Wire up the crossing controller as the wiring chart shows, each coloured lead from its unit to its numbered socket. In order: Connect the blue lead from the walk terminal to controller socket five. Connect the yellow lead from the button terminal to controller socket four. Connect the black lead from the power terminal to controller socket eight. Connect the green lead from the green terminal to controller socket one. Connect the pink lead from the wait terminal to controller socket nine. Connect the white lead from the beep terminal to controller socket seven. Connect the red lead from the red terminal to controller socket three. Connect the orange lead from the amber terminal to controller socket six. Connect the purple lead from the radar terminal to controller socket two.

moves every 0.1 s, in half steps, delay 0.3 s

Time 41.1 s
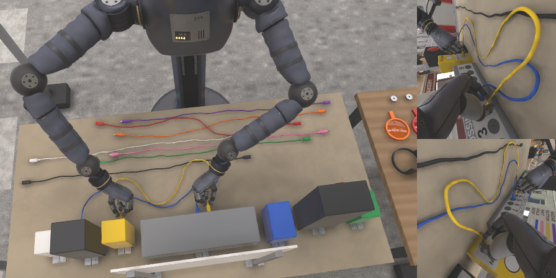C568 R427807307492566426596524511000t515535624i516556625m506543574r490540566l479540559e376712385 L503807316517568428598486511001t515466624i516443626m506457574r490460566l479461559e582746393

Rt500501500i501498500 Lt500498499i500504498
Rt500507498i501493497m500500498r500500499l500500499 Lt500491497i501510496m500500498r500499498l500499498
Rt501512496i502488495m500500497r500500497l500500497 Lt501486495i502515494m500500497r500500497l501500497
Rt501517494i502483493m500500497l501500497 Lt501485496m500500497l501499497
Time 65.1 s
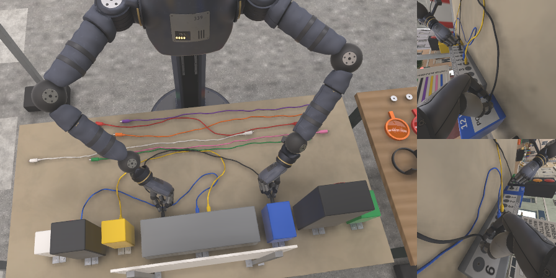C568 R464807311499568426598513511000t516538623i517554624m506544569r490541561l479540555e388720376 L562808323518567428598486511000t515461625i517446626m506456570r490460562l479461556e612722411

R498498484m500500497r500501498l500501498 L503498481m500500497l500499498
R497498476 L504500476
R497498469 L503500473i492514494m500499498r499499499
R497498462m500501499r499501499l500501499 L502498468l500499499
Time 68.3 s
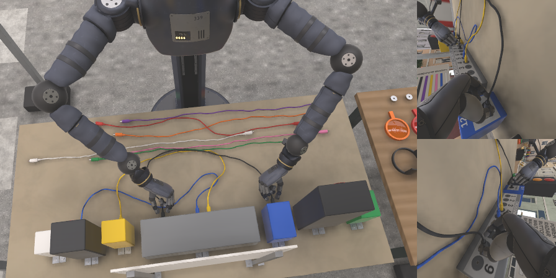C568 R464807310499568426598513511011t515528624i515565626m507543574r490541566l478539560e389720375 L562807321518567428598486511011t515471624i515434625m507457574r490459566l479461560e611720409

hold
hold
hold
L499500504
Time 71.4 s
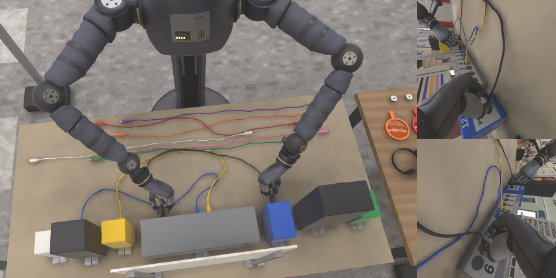C568 R464807310499568426598513511011t515528624i515565626m507543574r490541566l478539560e389720375 L562807322518567428598486511000t516461624i516445625m507456570r490460562l479460556e612721410

L502498494m500500497l500499498
L504498491
L503496485m500500497r500499498l500499498
L504496479
L505494474
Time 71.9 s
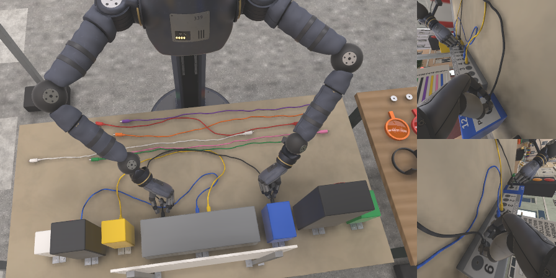C568 R464807310499568426598513511011t515528624i515565626m507543574r490541566l478539560e389720375 L562807322518568428598486511000t516461624i516445625m507456566r490460559l479460553e612721410

L507494471m500499499r499499499l500499499
L508494470
L506496477
L502500489r500498499
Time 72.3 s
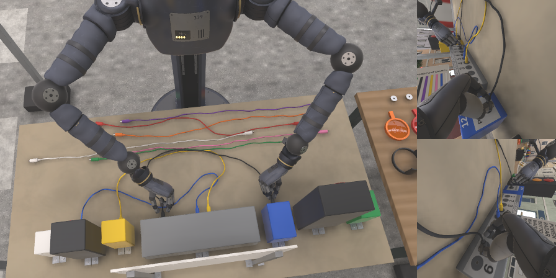C568 R464806311499567426598514511011t515528624i515565626m507543574r490541566l478539560e389720375 L562807321518568429598486511000t518461623i516445625m507456564r490459557l478459552e611719407

L501500496
L501500496
hold
hold
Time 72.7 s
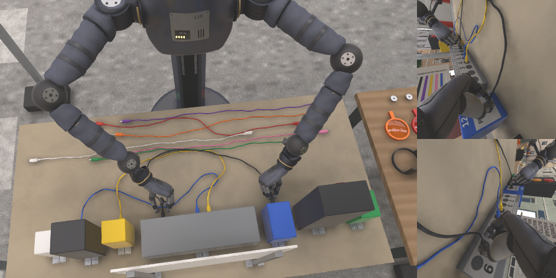C568 R464806310499567426598513511011t515528624i515565626m507543574r490541566l478539560e389720375 L562807321518568429598486511000t519461623i516445625m507455563r490458556l478458551e611719407

R500500500 L501500496t498489496i502511496m500500501r500500501l500501501
R502500501 L500500500t498497499i501503499m500500503r500501502l501502503
R502498501 L499498502t497506500i499494500m500503507r500501505l501502506
R499494504 L501494503t497509501i498491501m500503508r500502505l501502507
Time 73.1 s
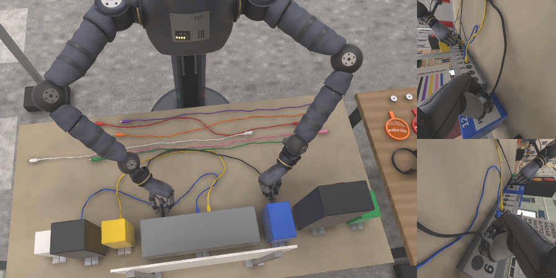C568 R464807310499568426598513511011t515528624i515565626m507543574r490541566l478539560e389720375 L562807321518568429598486511000t518462624i516445625m507455563r490457556l478458551e611720408

R494482513500502500500 L501480510500498500500t497510501i498490501m499501507r500501504
R491472521498506499500 L500470522500494500500t499506501i499494501m499499504
R486468524497514498500 L502470530499486502500t500502500i500498500m500499502r500500502l500500502
R481472528495524497500e467500524 L507474533498476503500m500500502r500500502
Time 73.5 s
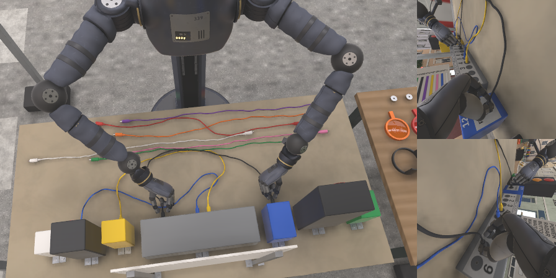C568 R464806311499568426598514511011t515528624i515565626m507543574r490541566l478539560e388719375 L562806322518567428598486511002t516466624i516441625m507457569r490458560l479460556e612720409

R473474533493530493500e462514532 L516474537499468502500m500500501r500500502
R467478535491532492500 L524472540499464502500r500500502
R457480539488532492500 L526474544499464502500
R451482541488532492500 L528478548501464503500r500501501
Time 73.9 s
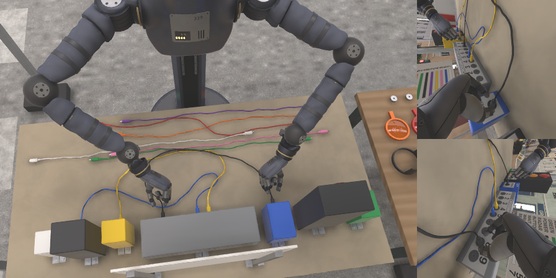C568 R460800316492566425599512500011t515528624i515565626m507543574r490541566l478539560e383717379 L563800328525567430597487522010t515471624i515435626m506457574r490459563l478461560e617726420

R447484544488534492500 L532482553499464504500r500501501
R446488545487534494500 L534486554498464503500
R441492545489534495500e472512539 L535492555498464503500
R436494546492534494500e475506537 L538496554498464503500
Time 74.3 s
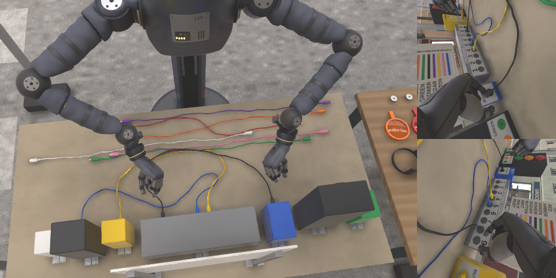C568 R452795323479562424597506478011t515528624i515565626m507543574r490541566l478539560e373722389 L568795336540568438589488544010t515471624i515435626m506457574r490459565l478461560e620730433

R433498546493534496500 L540498556498464503500
R432502548495534497500 L541500557496464502500
R430504547498536496500 L541504554496466502500
R431506545499536494500 L539508553494466501500
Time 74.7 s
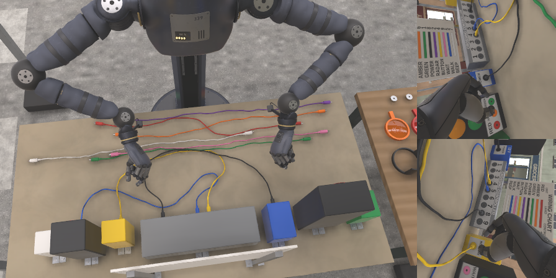C568 R437792335461557428587497451011t515528624i515565626m507543574r490541566l478539560e366725398 L578793350554569452572492569010t515471624i515435626m506457574r490460566l478461560e623729442

R434510540501536496500 L539512550494464501500
R436514539503536495500 L538514547493464503500
R441516535504534493500 L536516543493464500500
R444518533506534494500e493494510 L533520541493466500500
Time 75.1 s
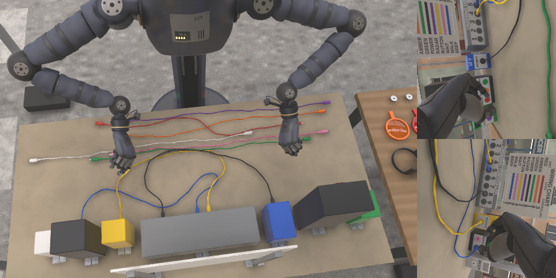C568 R421793346445557439571493430011t515528624i515565626m507543574r490541566l478539560e361726407 L588793363564568465551496586010t515471624i515435626m506457574r490460566l478461560e625726449

R452520528507534493500 L529522536493466500500
R457522522506534492500 L527524532493464500500
R463526519503534492500 L522528524493466500500
R473526515502532494500 L517528518496468499500
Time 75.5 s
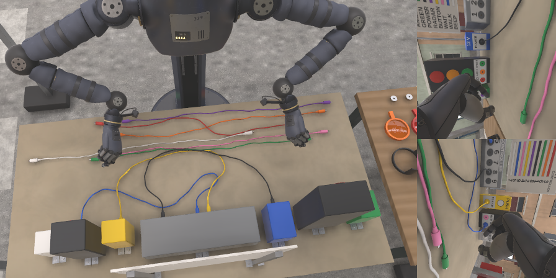C568 R409796353435561454552492415011t515528624i515565626m507543574r490541566l478539560e359726411 L595796372570568478529501596010t515471624i515435626m506457574r490460566l478461560e625727452

R482524509501528496500 L511524512497472501500
R489520505499522497500 L507520507497478501500
R494518501499514497500 L503518502497484501500e493518486
R497516501498508499500 L502516501499492502500
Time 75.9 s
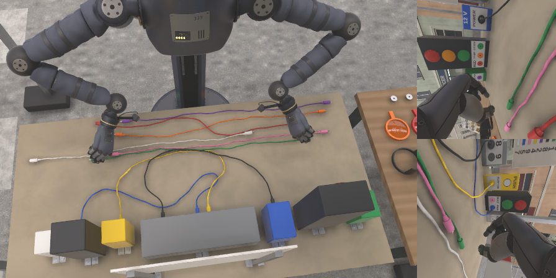C568 R399802360430567476525492404011t515528624i515565626m507543574r490541566l478539560e360728411 L601802380574567495500507600010t515471624i515435626m506457574r490460566l478461560e623733450

R499510502500504500500 L502508501500496500500
hold
hold
hold
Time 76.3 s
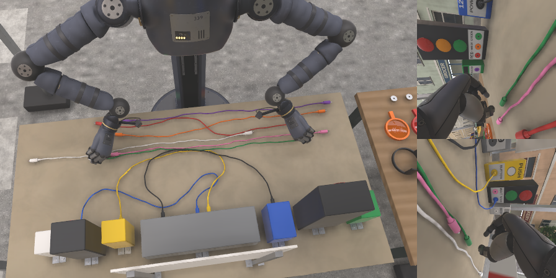C568 R397806360428568484513491401011t515528624i515565626m507543574r490541566l478539560e362731409 L602807381573568503488509599010t515471624i515435626m506457574r490460566l478461560e621737448

R501508503 L503506499500504500500
R503518507 L506514502500508500500
R503526507500502500500 L509522504500510500500
R502528504 L508528503500512500500
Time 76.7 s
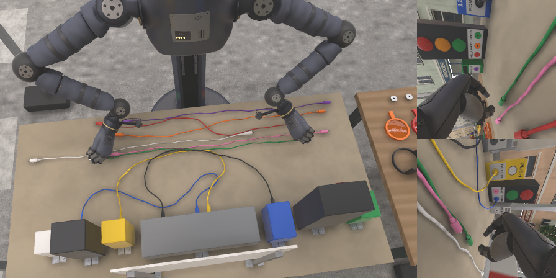C568 R397807361428568485513492401011t515528624i515565626m507543574r490541566l478539560e362732409 L602807381573568504487509599010t515471624i515435626m506457574r490460566l478461560e621738448

R502528504e511512488 L505530503
R501524503t500505500i500495500 L503528502t500496500i500505500
R500518500 L500522500t500495500i501506500
R500514500t500505500i500494500 L498516499i501506500
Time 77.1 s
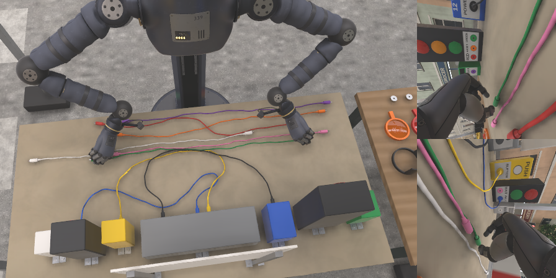C568 R398813362428568486512492401011t515528624i515565626m507543574r490541566l478539560e364735408 L604812382574568498495509599010t515471624i515435626m506457574r490460566l478461560e621737449

R500508500t500505500i501494500 Lt500496500i500506500
Rt502505500i501494500 Lt502495500i500506500
Rt503501500i501497499 Lt503499500i500503499
Rt504510497i502489496m500500499r500500499l501500499 Lt504491497i502510496m500500499r500500499l501500499
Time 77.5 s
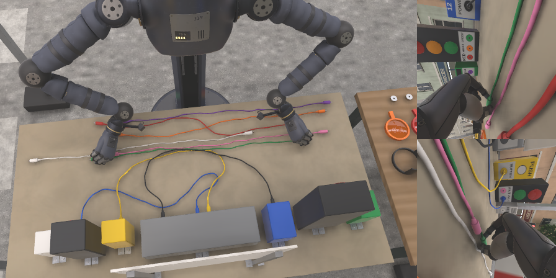C568 R398816362428568485512491401004t513533624i515560626m507543574r490541566l478539560e366736406 L604816382574568498495509599004t512468624i516440626m506457574r490460566l478461560e620740449

R498502499t505519493i504481492m500500497r500500497l501500497 Lt505482494i504518492m500500497r500500497l501500497
R498498499t505525490i504476489 L502500501t506475490i505524489
R504484501i504476489m500500497r500500497 L500488500t505476491m500500497r500500497
R513470499500498500500i502475489m500500497r500500497l501500498 L498474499502502501500m500500497r500500497l501500497
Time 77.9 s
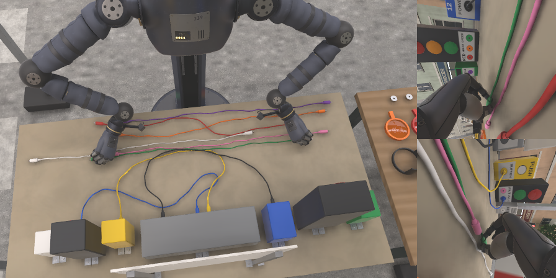C568 R398816362428568485512491401001t512534624i516558626m507543574r490541565l479539559e366737406 L604816382574568498495509599002t512467624i516443626m506457574r490460565l479461560e620740449

R524460497501488503500t505520493i502479491m500500497l501501498 L498464496500508500500t503483494i503517493m500500497
R536460497502476504500t505513496i502486495m500500497r500500497l500500498 L496466495501516498500t502489497i502510497m500500497r500500497
R555462493502470504500t505511497i501489496m500500497l500500498 L496466492502522497500m500500497r500500497l500500498
R573464491502466504500m500500497r500501497l500500498 L493466488502526494500m500500497l500500498
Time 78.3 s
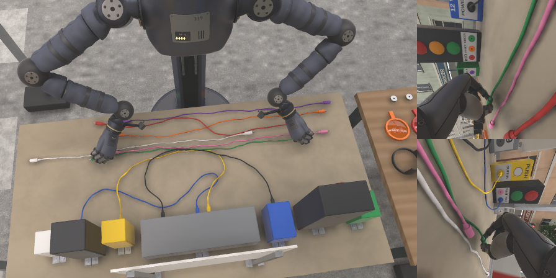C568 R399813362428568485512491401000t512536624i516558625m507543570r490541562l479539556e365735407 L604813381573568497496509600001t513466624i516443625m506456570r490460562l479461557e621738450

R588468487501464506500m500500497l500501498e523506465 L492470483500530493500m500500497r500499497l500500498
R595474484501466506500m500500497r500501498l500501498e536512454 L490474479500530493500
R599478482501468506500e544518452 L488476478497530493500i501511496m500499497l500499499
R600482483501470506500m500501498r500501498l500501499e549520451 L488480475497530493500
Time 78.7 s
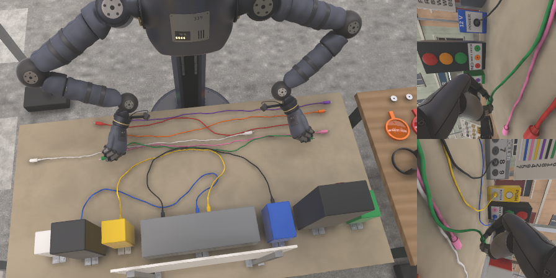C568 R413803360432566469537494407001t514534625i516558626m507544566r490541559l479540553e365734405 L602805379574565484514507599002t513466624i516443626m506456566r490460559l479461553e623731452

R600486483501472503500e555520450 L487484472498530492500r499499499l500499499
R600490483501474503500e559518451 L488486471496530492500
R600492480502474504500e563516453 L486488467497530493500
R600494480502474504500e563512456 L486492464499530494500r500498499l500499499
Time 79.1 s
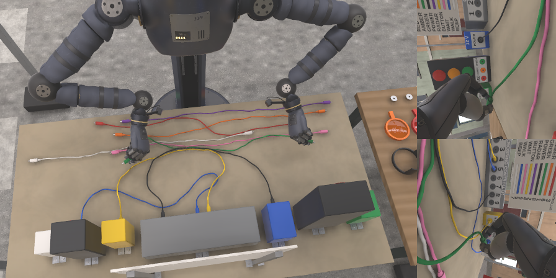C568 R436799355438563453558497419002t514534625i516558625m507544563r490542557l478541552e375737394 L600800373572561467537507593002t513467624i516443626m506455563r490459557l479460552e625725454

R601496479501474503500e564510459 L488494461499530494500
R599498478502476501500e566506462 L487496458501530496500
R599498478503476502500e567502465 L486500457504530498500
R599500478503474502500t502515495i502487495r499501500e564500469 L486502457507530497500
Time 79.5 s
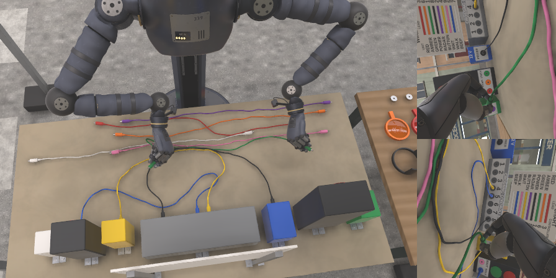C568 R458797350447562443573500432002t514534625i516558625m507545563r490542556l478542551e388741384 L596797364566556450558506582002t513467624i516443626m506455563r490458556l478459551e625723454

R598502476503474502500t503517494i503484494e565496471 L488504456509530497500t502486495i502513495
R597502474503474502500t503520493i503482493e564494476 L488504456509530497500t502487496i502512496
R597504474503474502500t504522492i504480492e563492477 L488506456511530498500t502484495i502514495
R597506471503474502500t504524490i504478490e564492480 L490510457511530498500t502487496i502512496
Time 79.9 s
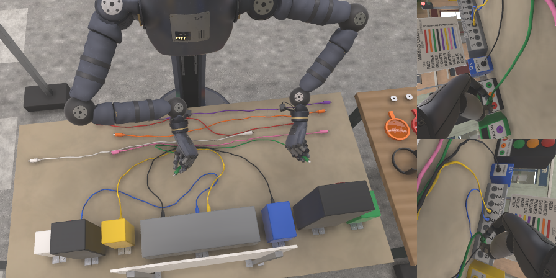C568 R481797345457562435585503447002t513534624i516557625m507545563r490543556l478542551e403742375 L593798354554557438575501566002t513467624i516443626m506455563r490457556l478458551e625723452

R595508470505472503500t505525490i503477490e562490484 L490510457511528498500
R594510467505470503500i498477489e561486485 L493512457511528498500i502512496
R594512464505468503500t510523491e559482487 L493512457509530497500
R588516463505466503500e557482490 L496512456508530496500
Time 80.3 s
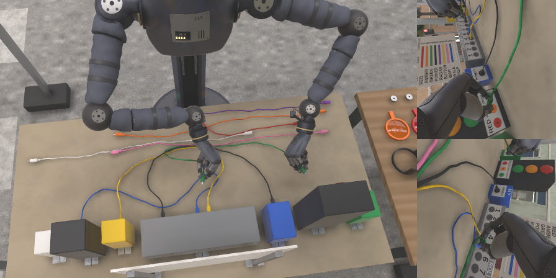C568 R500798339467563430592506462000t511536624i522556626m507545563r489543556l478542551e418740370 L590799345542560432586495550002t513466624i516443626m506455563r490457555l478458551e625724447

R577518460504464505500 L499512458506526494500t502485495i502514494
R564518461504466505500t510523490i501477489 L500512464506524494500t502487496i502512496
R546516464503472502500 L500512471505520496500t502488496i502510496
R528516468503478502500t511523491 L502512475504514498500
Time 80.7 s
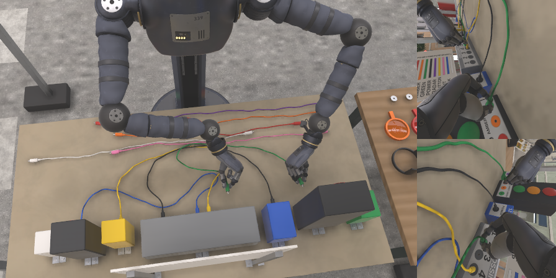C568 R522801331482565426598511485000t510536624i519557626m507545563r489543556l478542551e432737367 L588802336528564429595490529002t513466624i516443626m506455563r490457555l478458551e623720434

R516514472502486501500 L502512479i502511496
R510512478 L501510481500502500500t501489497
R503506488t509517494i501484493m500501500l500500499 L499506490
Rt507511496i499490496
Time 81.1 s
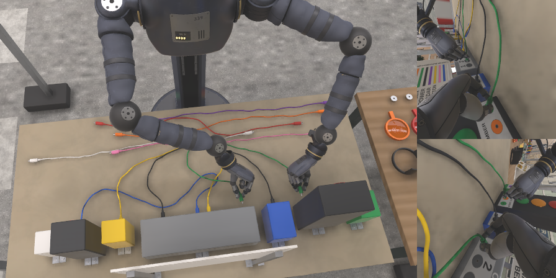C568 R534805323496566425599514507000t511536623i518557626m507545563r489543556l478542551e441733366 L588805328520566427598486514002t513466624i516443626m506455563r490457555l478459551e620718423

Rt506512496
Rt503512496
Rt501512497
hold
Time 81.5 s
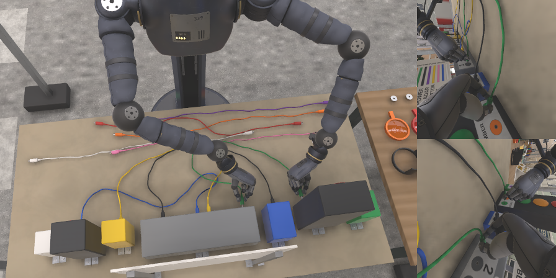C568 R535806320498566425599514509002t517535624i516558626m507545563r489543556l478542551e443733367 L589807326519566427598486513002t513466624i516443625m506455563r490457555l478458551e619719421

R498502499498492499500t500512497 L499500494498498499500
R498502496493478500500 L497500486496496499500
R497502491491478499500t499512496 L497502483
R499500487496488499500 L500500486498498499500
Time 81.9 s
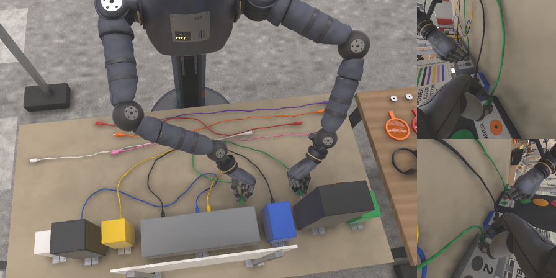C568 R535806320498566425599514510002t518535625i516558626m507545563r489543556l478542551e443733367 L589807326519566427598486513002t513466624i516443625m506455563r490457555l478458551e619719421

R501500488 L501500488
R502498489 L502500489
R501500488 L503500492
R499500487t499512496i502488496 L502498489t502487496
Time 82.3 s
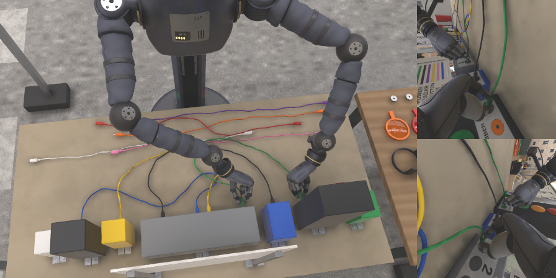C568 R535807317508563423597514521002t517535625i516558626m507545563r489543556l478542551e441733366 L588807322521564426598486515002t513466624i516443625m506455563r490457555l478458551e618721420

R497500486t498514495i502486495 L501500488t502485495i502514495
Rt498516494i503483494 Lt502482494i502516494
Rt499518493i504481493 L503500492t502480493i503519493
Rt499520492i504479491 Lt502478491i504521491
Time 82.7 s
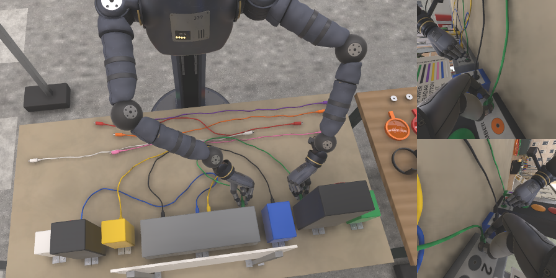C568 R535807316508563423597514522002t517535624i516558626m507545563r489543556l478542551e442732366 L589807321521564426598486515002t514466624i516443625m506455563r490457555l478459551e617721418

Rt499523491i503476490 L503500492t502476490i504523489
Ri501475489
R501502491t500523491 L504500491i504523490
R500504486 L503502488
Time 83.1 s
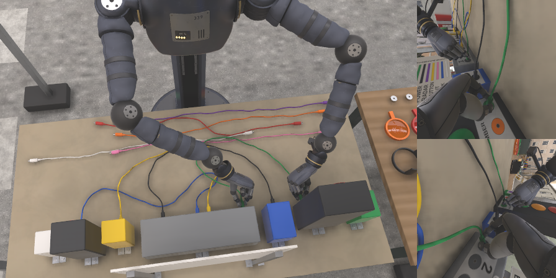C568 R535807316508563423597514521001t517536624i521558626m507545563r489543556l478542551e442732366 L589807321521564426598486515001t514465624i516443626m506455563r490457555l478458551e617721418

R497504479 L503502485
R497504476 L502502482
R498502474 L502502482
R497502476
